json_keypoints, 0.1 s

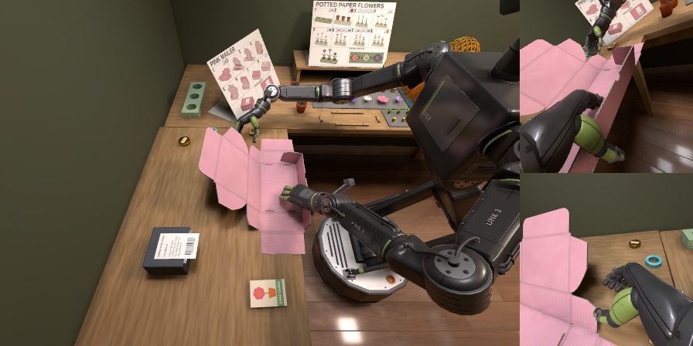R 654 -199 838, -2 76 -65, 100 1 -3, 48, tips 15 16 124, 21 78 125, 4 78 125, -12 79 121, -27 81 109. L 454 75 791, -2 -19 -98, -69 71 -13, 96, tips 16 7 123, 21 -106 124, 4 -106 125, -13 -107 122, -28 -104 102. Base. Camera 619 548 1533, -2 -63 -77, -100 0 2
{"right": {"points": [656.6, -290.5, 915.2, 619.9, -199.4, 838.4, 687.4, -198.8, 836.6], "thumb": [15.3, 15.9, 124.4], "index": [21.1, 78.4, 125.4], "middle": [4.1, 78.5, 124.9], "ring": [-12.2, 79.4, 121.3], "little": [-27.4, 81.2, 109.4]}, "left": {"points": [456.4, 97.5, 909.1, 414.2, 115.9, 784.1, 494.7, 33.7, 798.6], "thumb": [16.2, 7.3, 123.4], "index": [21.3, -105.5, 124.3], "middle": [3.9, -106.3, 125.4], "ring": [-12.7, -107.2, 121.8], "little": [-28.2, -104.3, 102.3]}, "base": [0.0, 0.0, 0.000]}

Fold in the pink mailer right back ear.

{"right": {"points": [673.1, -259.3, 908.4, 635.7, -168.2, 832.0, 703.1, -167.2, 830.0], "thumb": [15.4, 15.6, 124.5], "index": [21.1, 78.6, 125.4], "middle": [3.4, 78.7, 125.3], "little": [-27.4, 81.7, 108.7]}, "left": {"points": [457.0, 97.4, 901.3, 415.0, 114.0, 778.7, 487.7, 40.6, 787.7], "thumb": [15.2, 7.3, 123.5], "index": [22.0, -104.9, 124.6], "middle": [2.5, -95.9, 127.8], "ring": [-12.7, -107.2, 121.9], "little": [-28.2, -104.5, 102.3]}}
